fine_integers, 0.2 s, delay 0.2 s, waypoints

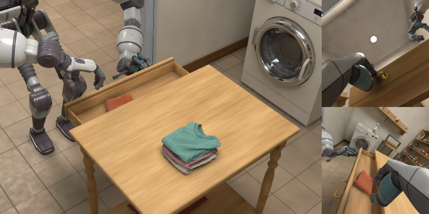R 666 -81 886, 5 12 -99, 30 95 13, 35, tips 22 30 153, 30 85 154, 6 85 154. L 559 300 725, 100 0 1, 1 1 -100, 0, tips 20 -57 151, 30 -65 153, 5 -60 152. Base. Camera 1979 -774 2073, -58 47 -66, 61 79 3
66627,-8090,88573,4765,30727,1994,3461,2152,3036,15291,2974,8529,15429,580,8545,15425,55922,30031,72534,-11963,12025,-12056,0,1956,-5687,15073,3007,-6508,15315,530,-6011,15159,0,0,0

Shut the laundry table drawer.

66578,-8171,88510,4743,30690,2141,3489,2149,3052,15291,2974,8571,15422,581,8659,15477,59825,30167,72534,-12003,12029,-12003,0,2620,-8605,13590,2846,-4465,14395,686,-5488,14829,96,-61,-2
